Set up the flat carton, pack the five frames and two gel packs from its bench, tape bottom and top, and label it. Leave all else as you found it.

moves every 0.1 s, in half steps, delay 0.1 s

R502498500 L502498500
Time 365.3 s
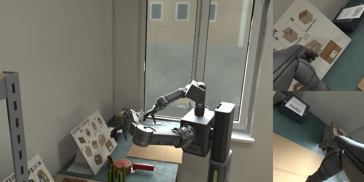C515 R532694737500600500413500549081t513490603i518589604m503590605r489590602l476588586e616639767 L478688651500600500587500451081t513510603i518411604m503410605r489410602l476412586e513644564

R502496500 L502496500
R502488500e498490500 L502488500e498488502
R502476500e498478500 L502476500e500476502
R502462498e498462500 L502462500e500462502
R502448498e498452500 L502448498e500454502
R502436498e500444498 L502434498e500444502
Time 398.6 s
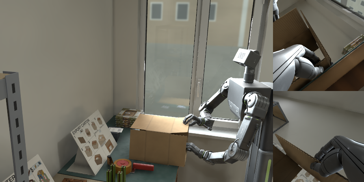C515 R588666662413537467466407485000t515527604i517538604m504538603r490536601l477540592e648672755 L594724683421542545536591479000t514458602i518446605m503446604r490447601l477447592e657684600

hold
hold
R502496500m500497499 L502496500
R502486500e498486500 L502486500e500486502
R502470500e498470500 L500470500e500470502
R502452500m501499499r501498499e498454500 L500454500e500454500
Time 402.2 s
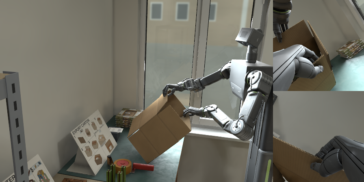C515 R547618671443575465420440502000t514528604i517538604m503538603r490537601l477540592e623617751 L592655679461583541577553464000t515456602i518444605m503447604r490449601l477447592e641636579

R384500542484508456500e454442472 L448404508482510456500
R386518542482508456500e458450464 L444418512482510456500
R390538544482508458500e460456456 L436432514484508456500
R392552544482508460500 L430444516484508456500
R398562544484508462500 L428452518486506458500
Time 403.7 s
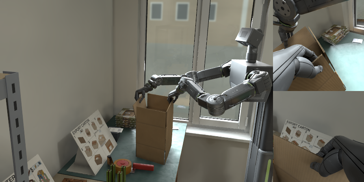C515 R508636685483586452402490516000t515528603i517539604m504537602r490535600l477540592e609603730 L570636683513596524587501451000t514455601i518444605m504446605r490450602l477447592e614610593

Lt498480487r500505498
R504496498 L502500498
hold
hold
R504496500500500500500
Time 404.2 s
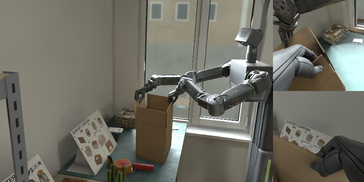C515 R508636685483586453402490516000t515528603i517539604m504537603r490536600l477540592e609603730 L570636683513596525587501451000t514456601i518444605m504446605r489450601l477447592e614610592

hold
Rt499523490m500498499r501499500
R506494500
hold
hold
hold
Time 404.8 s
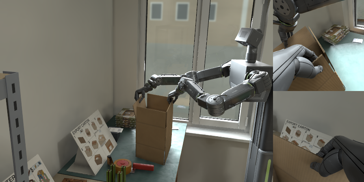C515 R508636685484587453402490516000t515528603i517539604m503538603r491535600l477540592e609603730 L570636683513596525587501451000t514456601i518444605m504446605r489450601l477447592e614610592

R504500500t499520492i498481488m501499499 Lt498483490i500515495r501504498
R504502498t499509498i499491496 Lt499493496i500506498m500502499r500502499
R504504498500500502500t500499500i500501500m500501500r500501500 Lt500501500i500499500m500499500r500499500
R504504498l500501500 Lt500501500l500499500
Rt500498499i502502500m499502500r500502500l500503500 Lt500501500i500498500m500498500r500498500l500497500
Rt500498500i501502500m499503500r500503500 L502498500t500502500i500498500m500497500r500497500l500496500
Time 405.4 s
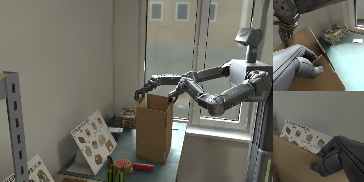C515 R508636685483586453402490516001t515527604i517541605m503539603r491536600l477540592e609603730 L570636683513596525587501451002t514458602i518442605m504445605r489449601l477447592e614610592

Rt500496500i500505500m499506500r500506501l500505500 Lt499505500i500496500m500495500r500495500l500495500
Rt499490501i500515500m500512501r500518502l499514501 Lt499520502i500490500m500490500r500490501l500491500
Rt498485501i500520501m498519503r499522502l499518500 Lt499522502i500490500m500491500r500491501l500491500
Rt498490501i500516501m500515502r499517502 Lt499519502i500494500m500495500
Rt498497500r499507500l501508499 Lt500511501i500499500m500500501
